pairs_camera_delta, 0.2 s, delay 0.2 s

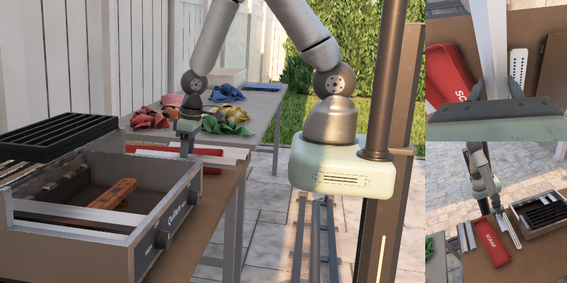R -78 47 1310, -12 96 27, -22 24 -94, 50. Camera 441, 3 -97 -26

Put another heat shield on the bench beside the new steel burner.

position x=-9 y=+51 z=+39 rotation rx=+0.2 ry=+0.0 rz=+0.1 grip=-10
